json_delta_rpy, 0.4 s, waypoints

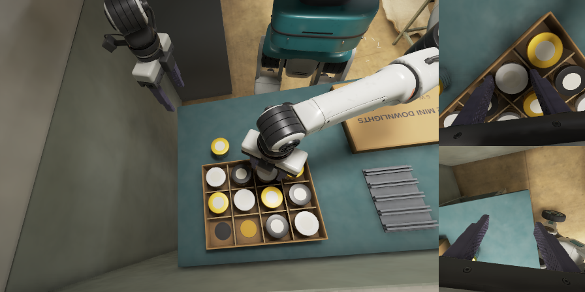R 381 -379 938, 0 0 -100, -100 0 0, 80. L 535 -67 865, 0 0 -100, 26 96 0, 64. Base. Camera 691 -84 1425, -33 -22 -92, -25 96 -14

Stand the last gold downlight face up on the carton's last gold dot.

{"right": {"position": {"x": -0.3, "y": -0.2, "z": 0.1}}, "left": {"position": {"x": 0.0, "y": 0.1, "z": 48.5}, "grip": 0.63}}
